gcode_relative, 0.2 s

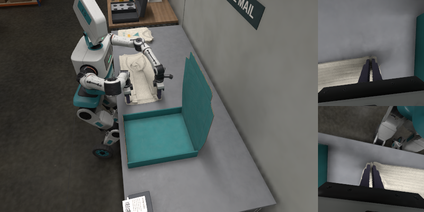R 279 -152 17, 0 1 -100, -29 96 1, 9. L 509 -91 18, 0 -1 -100, 25 -97 0, 8. Base. Camera 557 -1228 1181, -3 67 -75, 100 5 1

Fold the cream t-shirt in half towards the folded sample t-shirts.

T1 G91 G1 X0.0 Y0.0 Z0.0 A0.0 B0.0 C0.0 S7.5
T2 G91 G1 X0.0 Y0.0 Z0.0 A0.0 B0.0 C0.0 S7.2
